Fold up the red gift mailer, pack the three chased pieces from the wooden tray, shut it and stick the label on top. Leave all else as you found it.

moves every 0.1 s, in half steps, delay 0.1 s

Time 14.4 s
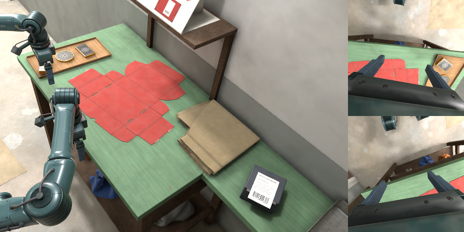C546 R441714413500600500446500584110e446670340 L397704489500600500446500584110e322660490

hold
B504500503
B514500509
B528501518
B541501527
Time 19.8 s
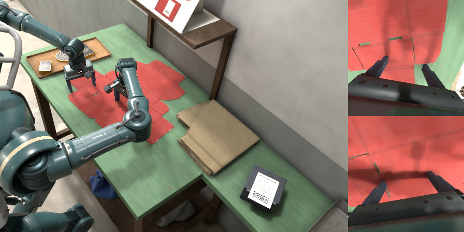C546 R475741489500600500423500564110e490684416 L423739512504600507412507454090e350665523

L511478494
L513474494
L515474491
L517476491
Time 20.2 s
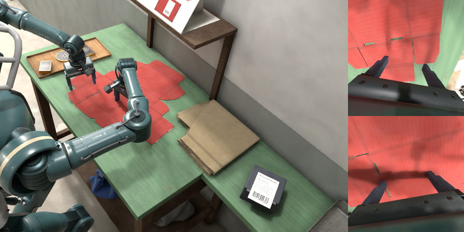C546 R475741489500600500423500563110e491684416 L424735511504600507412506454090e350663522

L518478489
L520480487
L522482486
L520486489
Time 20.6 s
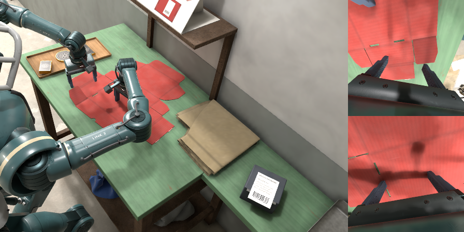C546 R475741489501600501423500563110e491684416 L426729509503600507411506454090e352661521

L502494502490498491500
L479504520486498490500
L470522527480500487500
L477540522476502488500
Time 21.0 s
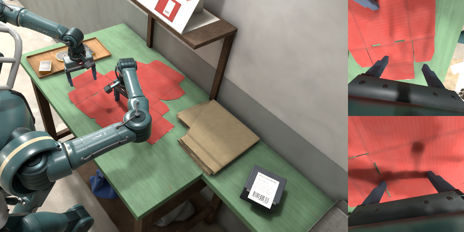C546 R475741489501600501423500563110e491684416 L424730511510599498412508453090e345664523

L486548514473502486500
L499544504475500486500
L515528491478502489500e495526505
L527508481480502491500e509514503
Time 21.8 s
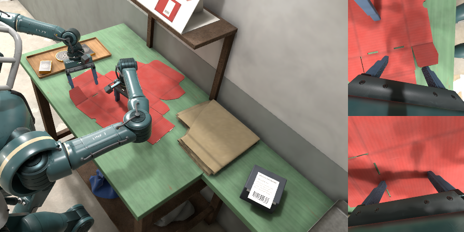C546 R475741489500600501422500563110e491684416 L429733507525592469414507450090e341673525

L535476476497466496500
L536484474499464496500
L538502470497464496500
L538518470498466498500
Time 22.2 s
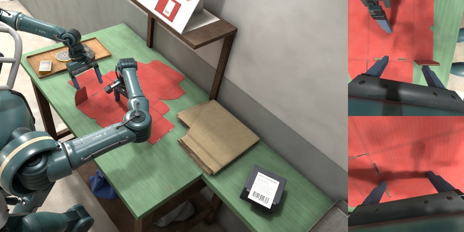C546 R475741489501600501422500563110e491684416 L436730501534591475429508430090e343670525

L538532471500476500500
L536538474e542496495
L525532482
hold
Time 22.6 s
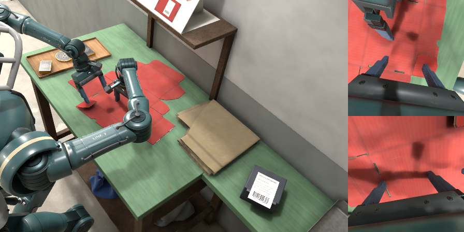C546 R475741489501600501422500563110e491684416 L443736496537591479436508423090e351669524

L485486509
L460462519503500504500
L438460520510498513500
L429476512518498521500
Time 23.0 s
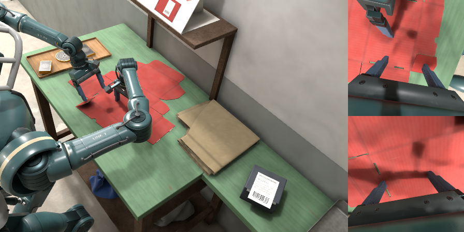C546 R475741489501600501422500563110e491684416 L435731498534592482437508423090e345666524

L430498493520498525500
L440514477520498525500
L476516476516498522500
L510510486511498516500
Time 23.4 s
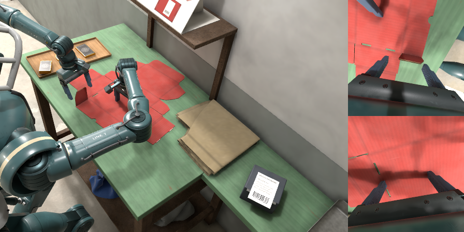C546 R475741489501600501422500563110e491684416 L424732495518598496436508423090e345660522

L525506502
L518502513e519492495
L513488516e505490495
L513476516
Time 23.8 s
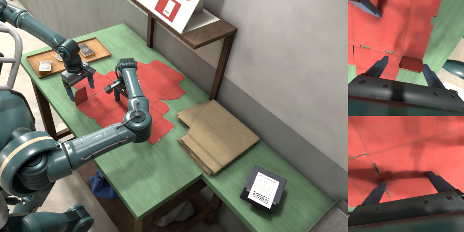C546 R475741489501600501423500563110e491684416 L428731496514599498436507423090e351658520

L515470520
L520468525
L528468536
L536470545
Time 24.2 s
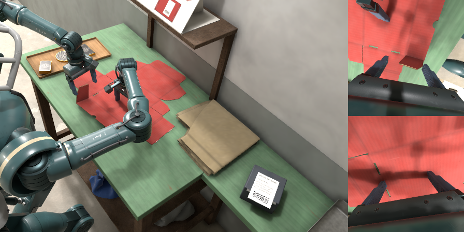C546 R475741489501600501423500564110e490684416 L431725500514599497436507423090e352656519

L543478554
L548492559
L549508563
L545524562
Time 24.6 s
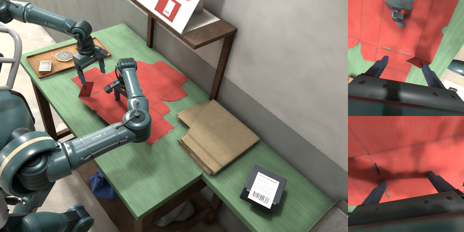C546 R475741489501600501423500564110e490684416 L441720512514599496436506423090e358658519

L539536552
L529542540
L518544525
L508538513
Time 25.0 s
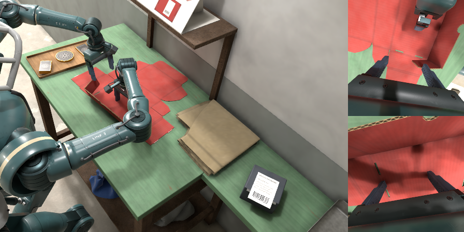C546 R475741489501600501423500564110e490684416 L446722519514599496437506423089e363662519

L497516494
L486490478e485478496
L478470465
L475462472502498500500
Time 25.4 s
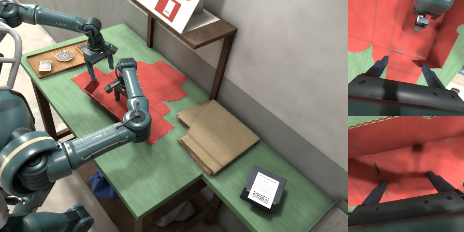C546 R475741489501600501423500564110e490684416 L444720515514599497436507423090e361658518

L473486508496490503500
L471522547489480508500
L473544567486476510500
L478546566486474512500
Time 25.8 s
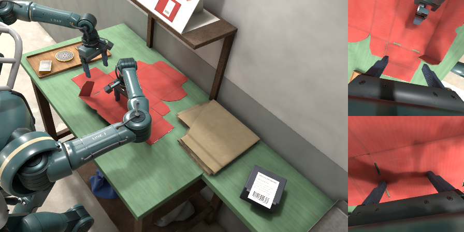C546 R475741489501600501423500564110e490684416 L438721521510599493446499416090e358660520

L491546558492474515500
L502546548501474518500
L510544539507474519500
L512542535509476517500
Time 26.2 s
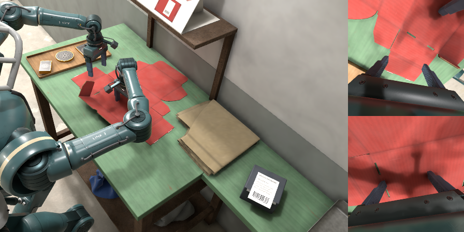C546 R475741489501600501423500564110e490684416 L437730532499600492464492407090e365666519

L509542521506486511500
L505542507
L504538501
L504530499
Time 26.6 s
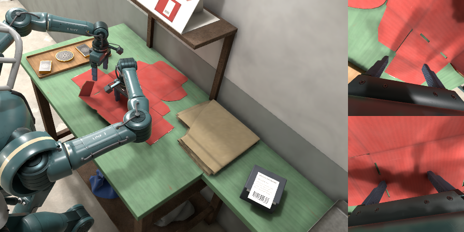C546 R475741489501600501423500564110e490684416 L438738534495600494470493405090e370670519

L504520499
hold
hold
L519502505498504500500
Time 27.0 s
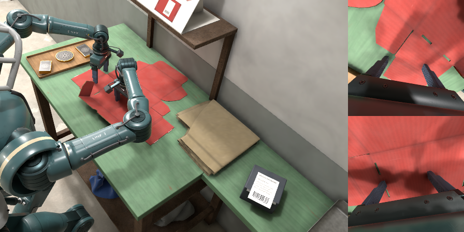C546 R475741489501600501423500564110e490684416 L438740534495600495470494405089e370670519

L532498507498508500500
L529498503
L516500499
L508500497
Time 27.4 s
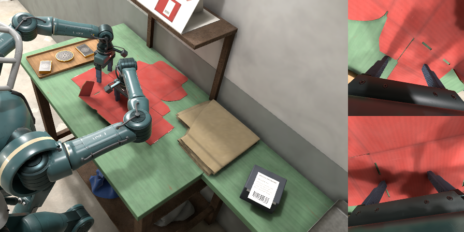C546 R475741489501600501423500564110e490684416 L443740535494600494467493406090e375672517

L507496495
L507492495
L507486495
L509480494
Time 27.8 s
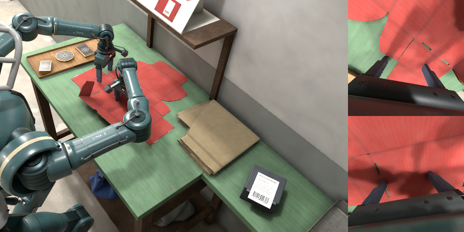C546 R475741489501600501423500564110e490684416 L443738535494600495468493406090e376671516

L511476492
L513476490e505482493
L509478494
L509478494
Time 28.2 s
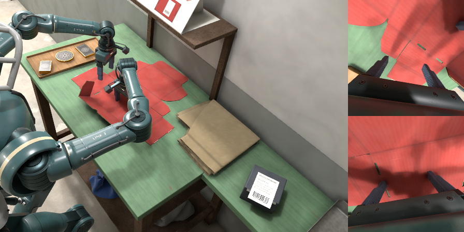C546 R475741489501600501423500564110e490684416 L445733533495600494467493406090e377668515

L511480492
L513482490
L511486492500500498500
L495492507497500492500
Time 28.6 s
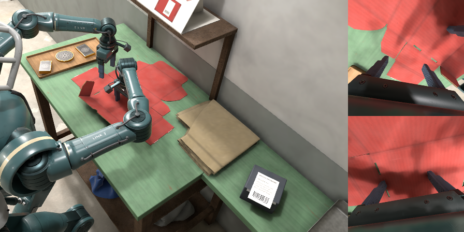C546 R475741489501600501423500564110e490684416 L447729531495600494467493406090e378667514

L477502522494500487500
L470522529492498479500
L476542524492498475500
L486552514490498473500
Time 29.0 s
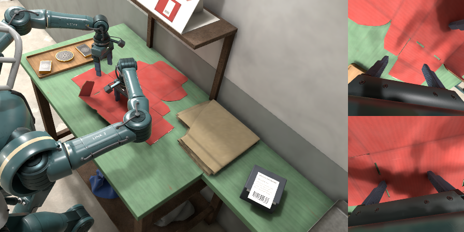C546 R475741489501600501423500564110e490684416 L442733536509599490466493406090e366669520

L498546502490498473500
L514528490490498477500
L527506479492498479500
L532486474492498479500
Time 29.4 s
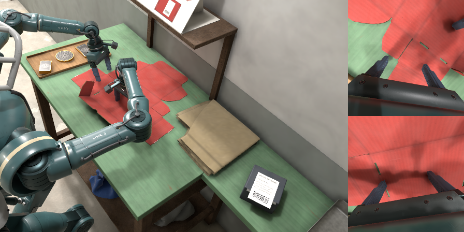C546 R475741489501600501423500564110e490684416 L444738534526595484467493406090e358674523

L530472475493502481500
L527468477494514487500
L528470475495526493500
L530478473498532498500
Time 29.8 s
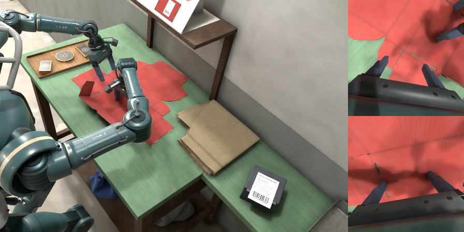C546 R475741489501600501423500564110e490684416 L450732529534591477458493410090e359674523

L534486470498534498500
L538502470498536498500
L538518471498534498500
L538532471500522500500
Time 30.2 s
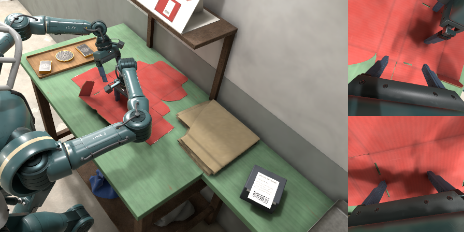C546 R475741489501600501423500564110e490684416 L457731522528590467436492423090e370677520

L534540472500508500500
L525534480
L511516494
L491484518e494486503
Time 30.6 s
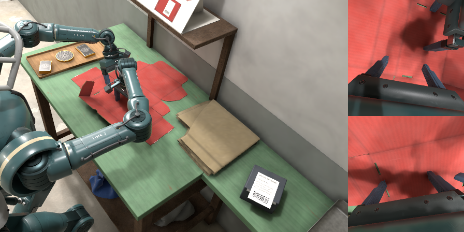C546 R475741489501600501423500564110e490684416 L462737518527590466433492426090e375680518

L476460538503500504500e486470502
L474460561512500512500
L479476570518502521520
L492496564518502525500
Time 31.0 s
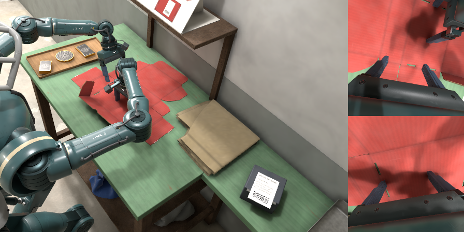C546 R475741489501600501423500564110e490684416 L457730529519594473434492426096e377675516

L504508552516502526500
L512512522512504524500
L515508493509502519500
L509506480506502511500
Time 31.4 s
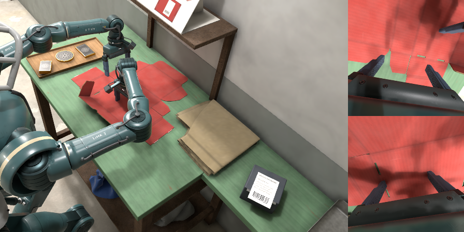C546 R475741489501600501423500564110e490684416 L459731534503598481434488426110e393678506

L497504482503500506500
L490494486
L488480488498500502500
L488470488496500503500
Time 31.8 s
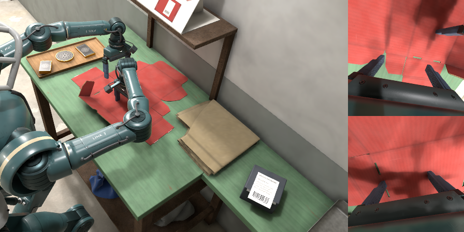C546 R475741489501600501423500564110e490684416 L457729531501598483434487426110e389674508

L485468484494500503500
L480468477494500503500
L473470470495500505500
L466472463495500505500
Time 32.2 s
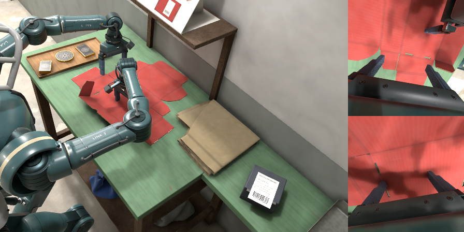C546 R475741489501600501423500564110e490684416 L453722526498598480434484426110e383669511

L461478460495500505500
L461490458495500505500
L461502458
L461514458496500503500e456488517
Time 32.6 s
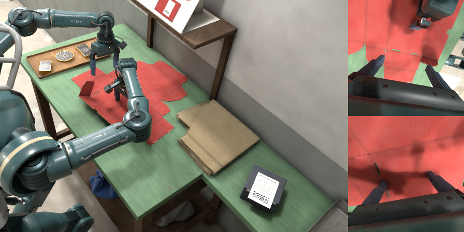C546 R475741489501600501423500564110e490684416 L444720517496597477435480427110e373665516

L463520459495500505500
L475520472498500500500
L490514487505500493500
L498510498512500488500
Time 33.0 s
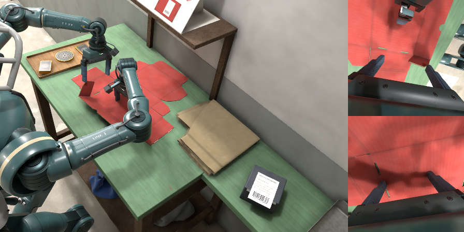C546 R475741489501600501423500564110e490684416 L438723511497597477435481427110e365664519

L500512502514500488488
L505512507511500492500
L510516513504500499483
L515518516
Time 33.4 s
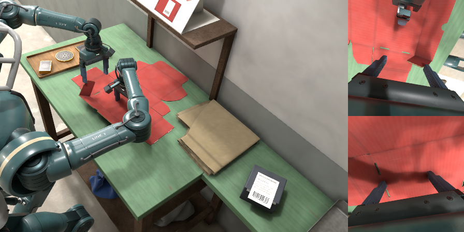C546 R475741489501600501423500564110e490684416 L439722511502599483434488426089e363662519

L515518518500500500487
L513518516
L512518514504500499486
L512516514
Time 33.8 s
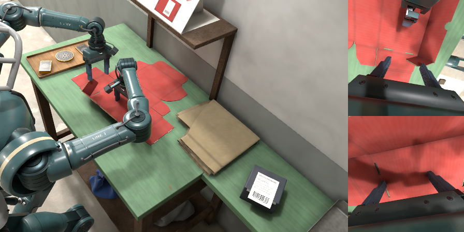C546 R475741489501600501423500564110e490684416 L441723514501598482434487426068e366664518

L512514514506500497482
L510516513509500492500
L510516511514500488479
L510516509514500488500
